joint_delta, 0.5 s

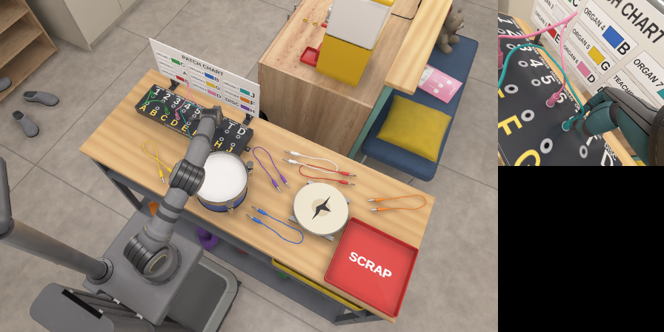R joints 12 51 33 75 -31 25 13, 644 135 84, -2 10 -100, 96 26 1, 0, tips 13 32 104, 13 48 105, 5 37 54. Torso joints 581. Base. Camera 10 -379 1259, 39 22 -89, 48 -88 0

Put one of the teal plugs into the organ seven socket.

R508480515493513533489504t500494500i500505500m500500500 B500500500
